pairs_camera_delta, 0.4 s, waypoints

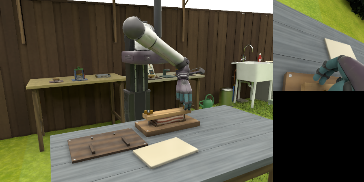R 257 78 1032, 2 98 22, -9 22 -97, 36, tips 7 21 124, 24 72 125, 7 72 126, -10 40 66, -22 39 59. Base. Camera 397, -2 -98 -21

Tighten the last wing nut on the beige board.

position x=-6 y=-1 z=+10 rotation rx=-0.6 ry=-12.5 rz=-3.4 grip=+1 thumb thumb_x=+14 thumb_y=+0 thumb_z=+1 index index_x=+0 index_y=+0 index_z=+0 middle middle_x=+0 middle_y=+0 middle_z=+0 ring ring_x=+0 ring_y=+0 ring_z=+0 little little_x=+1 little_y=+0 little_z=-1 | base forward=+0 left=+0 turn_left=+0.0
